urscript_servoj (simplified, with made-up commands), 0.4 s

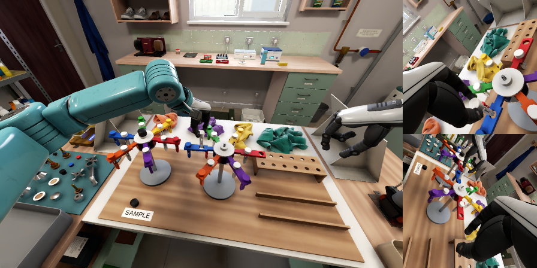R joints 97 74 -72 114 108 -72 -16, 420 -274 371, 0 0 -100, 54 84 0, 9, tips 15 29 124, 15 64 125, 6 43 74. L joints 87 33 -72 107 63 -77 45, 508 64 315, -2 -3 -100, -88 47 0, 8, tips 15 -30 124, 16 -63 125, 7 -45 66. Torso joints 365. Base. Head 8 41. Camera 133 12 630, 75 10 -65, 14 -99 0
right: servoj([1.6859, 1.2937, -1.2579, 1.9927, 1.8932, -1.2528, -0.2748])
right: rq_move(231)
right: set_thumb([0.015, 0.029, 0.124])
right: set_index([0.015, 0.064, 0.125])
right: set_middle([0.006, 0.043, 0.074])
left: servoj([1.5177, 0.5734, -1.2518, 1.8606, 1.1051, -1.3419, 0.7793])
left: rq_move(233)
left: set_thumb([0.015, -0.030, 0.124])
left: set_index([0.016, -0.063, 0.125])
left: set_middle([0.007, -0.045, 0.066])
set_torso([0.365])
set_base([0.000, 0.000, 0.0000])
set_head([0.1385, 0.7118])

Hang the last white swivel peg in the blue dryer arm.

left: servoj([1.4484, 0.5830, -1.2824, 1.8738, 1.0323, -1.2917, 0.7920])
left: rq_move(255)
left: set_thumb([0.015, -0.036, 0.123])
left: set_index([0.016, -0.058, 0.124])
